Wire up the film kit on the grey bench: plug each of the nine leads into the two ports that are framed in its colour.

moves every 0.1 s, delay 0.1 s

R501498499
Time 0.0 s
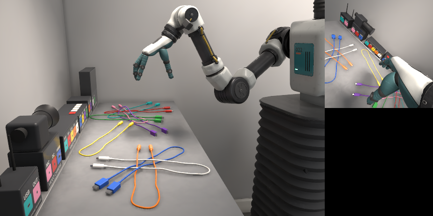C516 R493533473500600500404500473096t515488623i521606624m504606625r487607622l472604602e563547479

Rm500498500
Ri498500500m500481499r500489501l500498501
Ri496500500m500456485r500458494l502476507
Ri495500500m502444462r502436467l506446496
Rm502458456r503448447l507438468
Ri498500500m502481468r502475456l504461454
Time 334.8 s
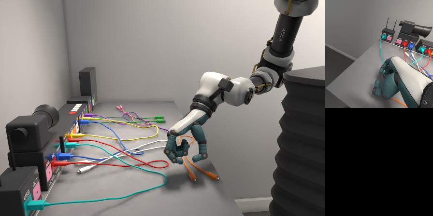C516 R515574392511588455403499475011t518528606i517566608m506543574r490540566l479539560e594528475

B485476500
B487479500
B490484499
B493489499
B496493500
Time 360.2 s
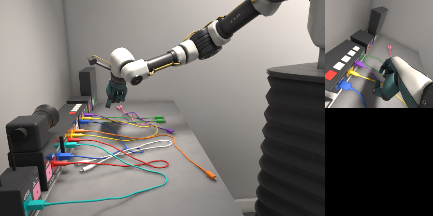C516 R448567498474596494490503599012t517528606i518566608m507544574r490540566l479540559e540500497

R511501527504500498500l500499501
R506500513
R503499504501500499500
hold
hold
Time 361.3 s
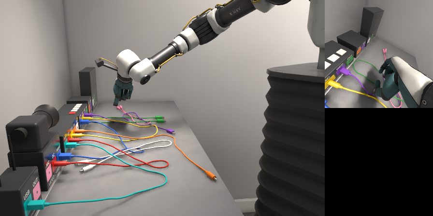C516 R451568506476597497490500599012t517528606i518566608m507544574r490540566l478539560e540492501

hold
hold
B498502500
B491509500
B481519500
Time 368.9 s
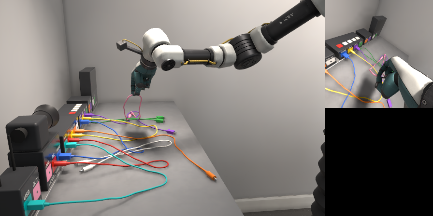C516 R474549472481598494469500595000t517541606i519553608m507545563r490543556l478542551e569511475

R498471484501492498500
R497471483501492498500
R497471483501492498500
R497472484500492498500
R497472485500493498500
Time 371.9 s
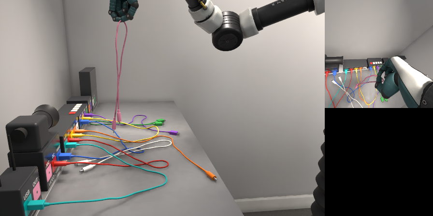C516 R470488448493599488414500551000t518541606i519553608m507545563r490543556l478542551e551494463

hold
R501496499500499500500
hold
hold
hold
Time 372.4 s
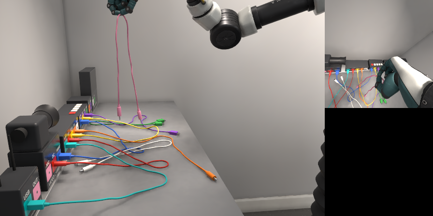C516 R470486447493599488412500548000t518541606i519553608m507545563r490543556l478542551e550494461

hold
hold
hold
hold
hold
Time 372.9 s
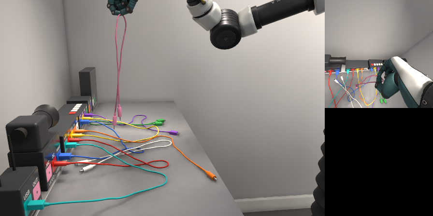C516 R470486447493599488412500548000t518541606i519553608m507545563r490543556l478542551e550494461

hold
hold
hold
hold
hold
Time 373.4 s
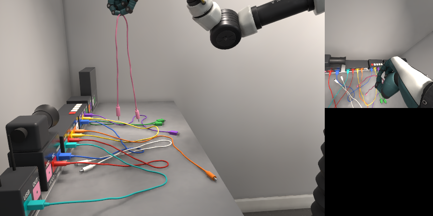C516 R470486447493599488412500548000t518541606i519553608m507545563r490543556l478542551e550494461

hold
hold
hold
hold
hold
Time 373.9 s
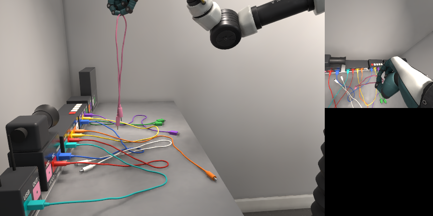C516 R470486447493599488412500548000t518541606i519553608m507545563r490543556l478542551e550494461

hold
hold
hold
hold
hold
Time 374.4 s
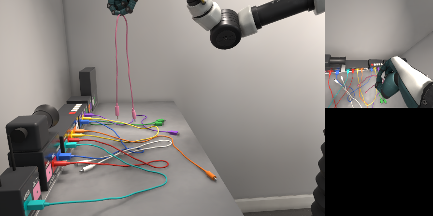C516 R470486447493599488412500548000t518541606i519553608m507545563r490543556l478542551e550494461

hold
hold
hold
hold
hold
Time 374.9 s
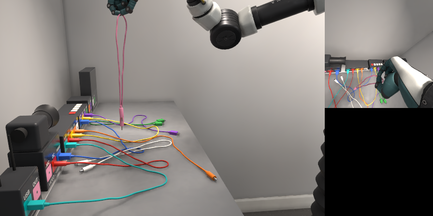C516 R470486447493599488412500548000t518541606i519553608m507545563r490543556l478542551e550494461

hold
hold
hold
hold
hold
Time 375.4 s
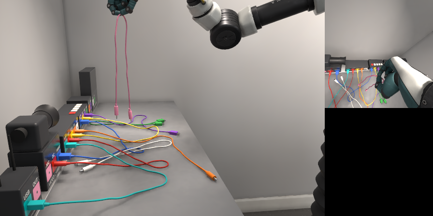C516 R470486447493599488412500548000t518541606i519553608m507545563r490543556l478542551e550494461

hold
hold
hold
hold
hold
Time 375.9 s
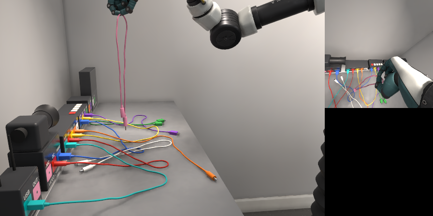C516 R470486447493599488412500548000t518541606i519553608m507545563r490543556l478542551e550494461

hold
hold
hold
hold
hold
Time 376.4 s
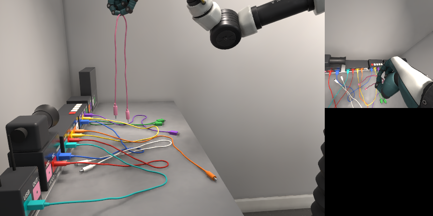C516 R470486447493599488412500548000t518541606i519553608m507545563r490543556l478542551e550494461

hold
B501502500
B506511500
B514524499
B520534499
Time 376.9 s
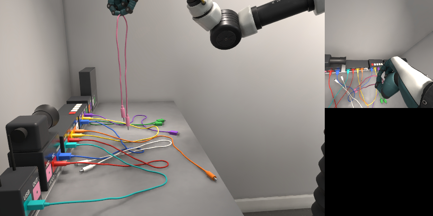C516 R470487446493599487413500548000t518541606i519553608m507545563r490543556l478542551e551494456

B521536499
B518530500
B510517500
hold
hold
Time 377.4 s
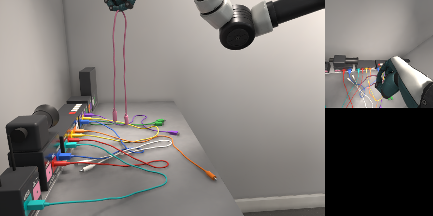C516 R473486424493599489412500548000t518541606i519553608m507545563r490543556l478542551e553493443

hold
hold
hold
hold
hold
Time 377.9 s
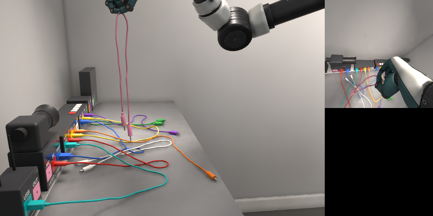C516 R473486427493599488413500548000t518541606i519553608m507545563r490543556l478542551e553494442

hold
hold
hold
hold
hold
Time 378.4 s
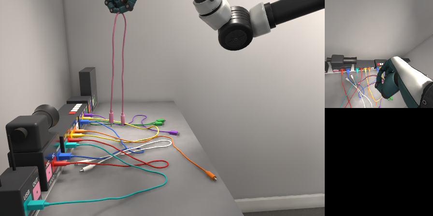C516 R472487428493599488413500549000t518541606i519553608m507545563r490543556l478542551e553494442

hold
R500498493500497500500
R498499486500493500500
R496499476500487500500
R494499468500483500500
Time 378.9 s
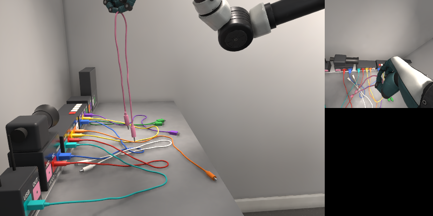C516 R472487424494599488409500542000t518541606i519553608m507545563r490543556l478542551e551495437

R493499462500480500500
R493500459501479501500
R493500459501479501500
R493500460500479500500
R492499460500479500500
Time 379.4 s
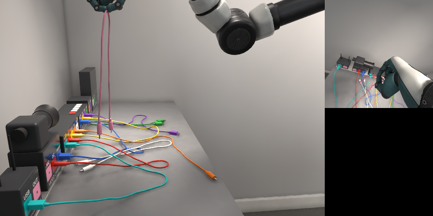C516 R467488403499599488400500506000t518542606i519553608m507545563r490543556l478542551e547495420

R492500460500479501500
R493502461500480501500
R494505464500481500500
R495509469500483500500
R497514474500486501500
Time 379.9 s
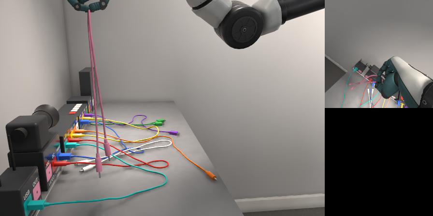C516 R463490383504599489405501468000t518542606i519553608m507545563r490543556l478542551e545491406

R499520482500491501500
R502524488500494501500
R505527494
R509528498
R515527500
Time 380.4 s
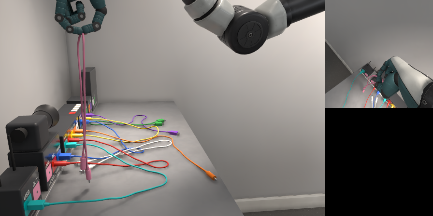C516 R463503376505599490410500456000t518542606i519553608m507545563r490543556l478542551e548499407

R522527501501501500500
R530527501
R535526501501501501500
R538526502
R538526501501500500500
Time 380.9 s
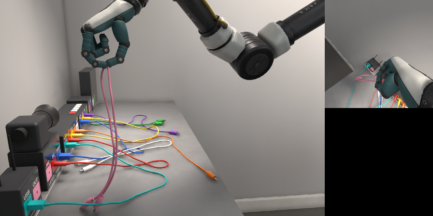C516 R476519376503600491409499458000t518542606i519553608m507545563r490543556l478542551e559516420

R538526501502500500500
R537526501
R537526501501501500500
R537526501
R536526500501501500500
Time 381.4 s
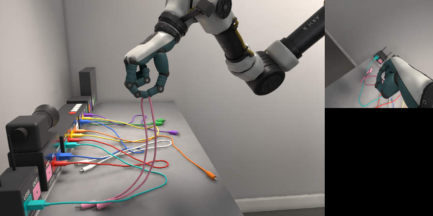C516 R496534377502600493409499459000t518542606i519553608m507545563r490543556l478542551e575527433

R534527500
R530529500501500500500
R527531501502500500500
R525532500502501500500
R524533500
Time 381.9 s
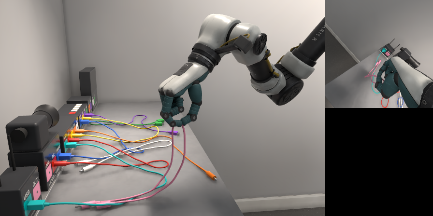C516 R512550378502600495409500460000t518542606i519553608m507545563r490543556l478542551e592537436

R523533500501501501500
R523533500502501501500
R523534500
R523534500502501500500
R523533500
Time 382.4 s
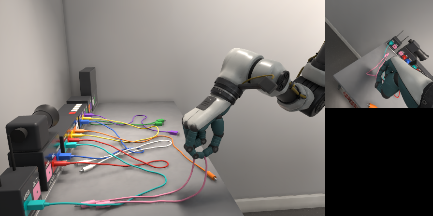C516 R525569379501600498408500461000t518542606i519553608m507545563r490543556l478542551e612543432

R522531500501501501500
R519528500
R516523499501500501500
R512518500
R509514500
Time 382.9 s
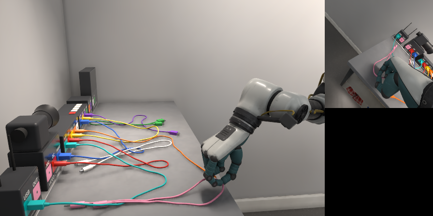C516 R535585379500600500407500462000t518542606i519553608m507545563r490543556l478542551e626545429

R505509499
R504505499
hold
R501500499
R500499499
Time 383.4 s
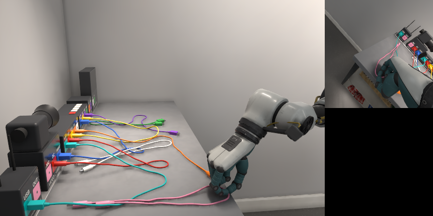C516 R537588379500600500407500462000t518542606i519553608m507545563r490543556l478542551e629545428

hold
hold
hold
R500499499
R499499498
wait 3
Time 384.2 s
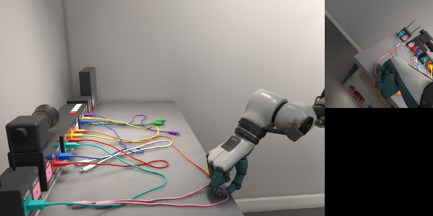C516 R537588379500600500407500462000t518542606i519553608m507545563r490543556l478542551e628545428

Rt505526476i507472473m500500501l500499501
Rt502513490i503486487m500499505r500498504l501498502
Rt500494498i499505497m500498508r500497508l501499505
Rt499487501i498513499m499500506r500498506l501498505
Rt500485502i498514500m499500506
Rm500500505r500500502l500500502
Rt500497500i499503501m500499503r500500502l500500502
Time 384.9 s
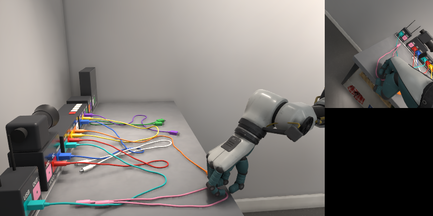C516 R537588379500600500407500462011t517529607i518565607m506544572r490540563l479539556e628545428

Ri500499500m500500502r500500502
Rr500500502l501499502
R500496499t500501500i500499500
R500491499
R500484499l500500501
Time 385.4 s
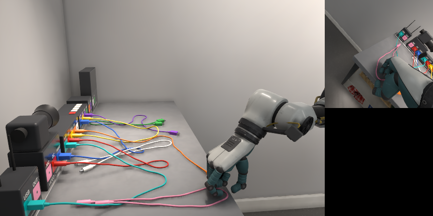C516 R537588379500600500407500462012t517528606i517566608m506543574r490540566l479539559e628545428

R499478500500501500500
R498473501499503499500
R494474504498509499500
R488478509496518499500
R481484515494526499500
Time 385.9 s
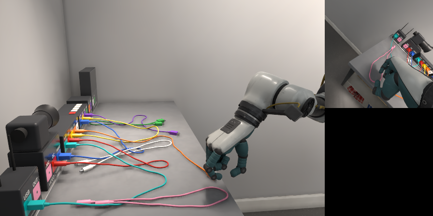C516 R535576380500600497404500472011t517528607i517566608m506543575r490540566l479539560e623545430

R476490519492533499500
R473493522490537500500
R472493522490539502500
R471492523490541503500
R471492523491542505500
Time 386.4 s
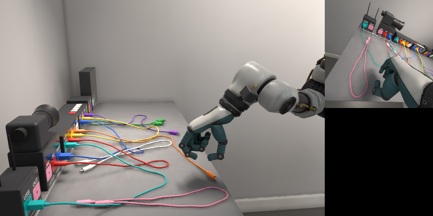C516 R521571391493598482406500535011t517528607i517566608m506543575r490540566l479539560e612543434

R470492523492543507500
R470492523492544508500
R470492523494542509500
R472493522496540510500
R476494518497534509500
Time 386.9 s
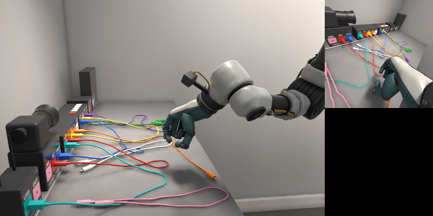C516 R503567404465592484459500591011t517528607i517566608m506543575r490540566l479539560e598542425

R484495512498524506500
R491496507500514504500
R497497502500506502500
hold
hold
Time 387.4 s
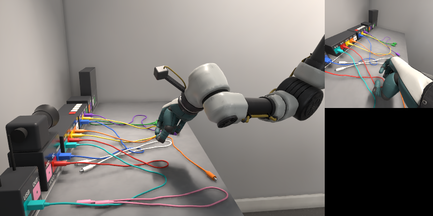C516 R496566409454588495490500599011t517528607i517566608m506543575r490540566l479539560e592540420

hold
R501499500
hold
R501499500
R502499500
hold
R501498500
hold
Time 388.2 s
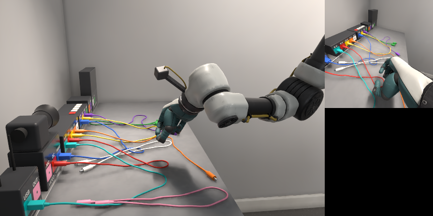C516 R496566410454588495489500599011t517528607i517566608m506543575r490540566l479539560e593540421

hold
B505501500
B513503500
B522506500
B530508500
B536509500
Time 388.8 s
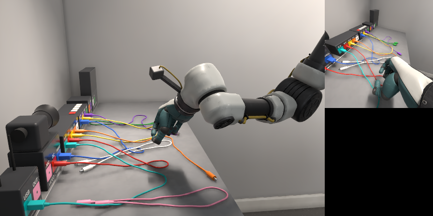C516 R491566403453588495489500599011t517528607i517566608m506543575r490540566l479539560e587540413

B541510499
B545511499
B547512499
B546512500
B544511500
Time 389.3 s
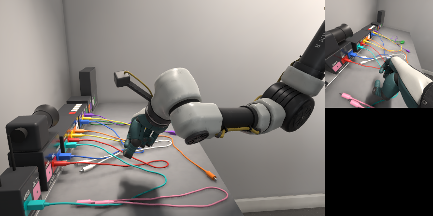C516 R475566384454588495489500599011t517528607i517566608m506543575r490540566l479539560e571540394

B540510500
B534509499
B528507499
B520505500
B511503500
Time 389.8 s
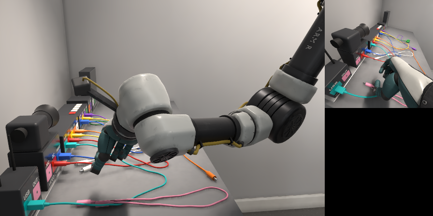C516 R463566370454589495490500599011t517528607i517566608m506543575r490540566l479539560e560540381

hold
hold
hold
hold
hold
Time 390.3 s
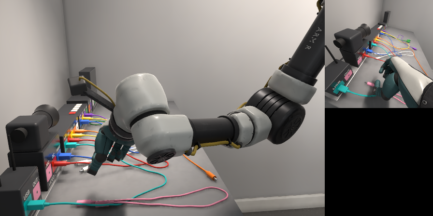C516 R463566370454588495490500599011t517528607i517566608m506543575r490540566l479539560e559540380

hold
hold
hold
hold
R501504499
R500511498
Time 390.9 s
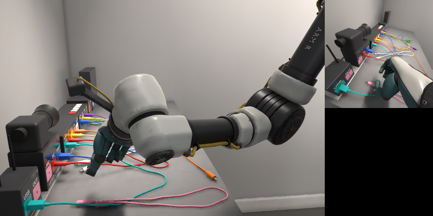C516 R463566369454588495490500599011t517528607i517566608m506543575r490540566l479539560e559541379

R500519498
R499524497
R500522497
R500514498
R501506499
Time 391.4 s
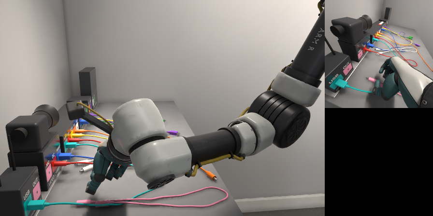C516 R462578368454588495490500599011t517528607i517566608m506543575r490540566l479539560e561541377

hold
R501499500
hold
R500499500
R496504500500499501500
R491511500500498501500
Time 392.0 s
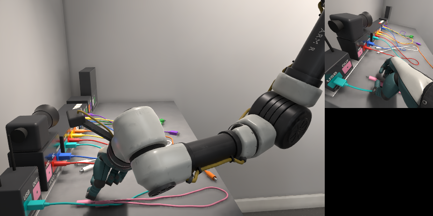C516 R461580368453588495489500599011t517528607i517566608m506543575r490540566l479539560e561541377

R490518501500497500500
R491521501
R495516500500499501500
R499509499t500505500i501495500
R501503500
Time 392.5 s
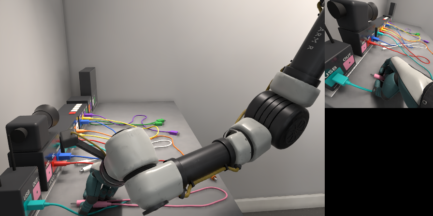C516 R457589368453588493486500599011t518529607i517565608m506543575r490540566l479539560e559541375

Ri501495500
Ri500495500
Ri500495500
Rt499502500i500495500
Rt499503500i501495500
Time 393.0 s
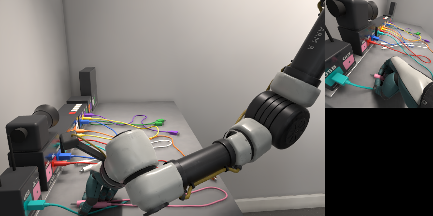C516 R457589369453588493486500599003t519533607i518558608m506543575r490540566l479539560e559541375

Rt499500499i500499499
Rt501513492i503488492m500500498r500500498l500500499
Rt502525483i505477482m500500497r500500497l501500497
Rt504532475i507472475m500500497
Rm500500497r500500497l501501497
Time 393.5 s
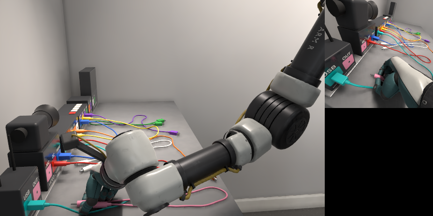C516 R457589369453588493486500599000t519535606i519556607m506544572r490540564l479539557e559541375

Rt504531475m500500497r500500497l501501497
R501497500t503529478i507473477m500500497
R501494500t504531474i508470473m500500497r500500497l500500498
R501489500t504530476i508470475m500500497l500500498
R501484499t503526479i507472478m500500497r500501497l500500498
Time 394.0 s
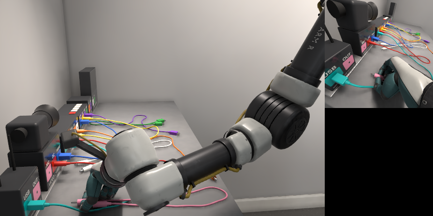C516 R458587369453588493486500599000t519538606i518558608m506544567r490540560l479540554e559541375

R500480499t502522483i506474482m500500497r500501497l500501498
R500480499t502518487i505477485m500500497l500501498
R501484500t501515490i504481489m500500497r500501497l500501498
R501489500m500501498
hold
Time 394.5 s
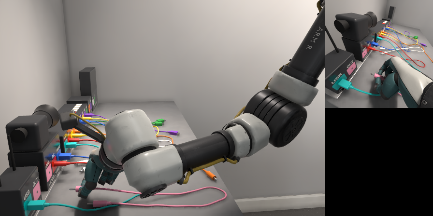C516 R458579369453588493486500599000t519536607i518556609m506544563r490541556l478541551e559540377

Rm500501499r499502500l500501500
hold
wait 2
R498497505501500498500
R494496512501501497500
R489495522501502495500
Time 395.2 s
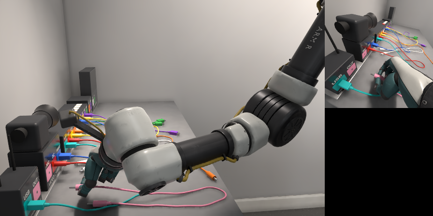C516 R457579370454589494486500599000t519536607i518556609m506545562r490543556l478542551e556539378

R485495529501503494500
R481496528501503494500
R480498523500502496500
R481499514500501498500t501519488i504481488m500500501
R483499506t501517489i504483489
